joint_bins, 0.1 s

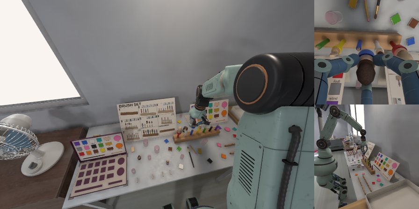R joints 16 18 107 4 47 -81, 429 -127 174, -1 1 -100, 46 89 0, 23, tips 0 -21 146, 16 10 146, -16 9 146. Torso joints 255. Base. Camera 56 193 730, 73 -15 -67, -20 -98 0

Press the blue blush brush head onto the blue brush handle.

129 132 128 128 124 127 15 128 128 128 128 128 128 128 128 128 128 128 128 128
